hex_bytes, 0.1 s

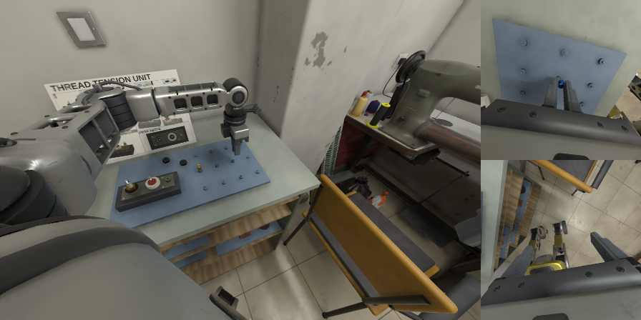R 287 164 33, 0 100 0, 87 0 -50, 110. L -15 385 437, 0 100 1, 37 1 -93, 12. Base. Head 30 45. Camera 460, 0 71 71, 100 0 0

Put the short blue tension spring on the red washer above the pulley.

8008008008008008000006F281C7C7800800800ECA800800800800800
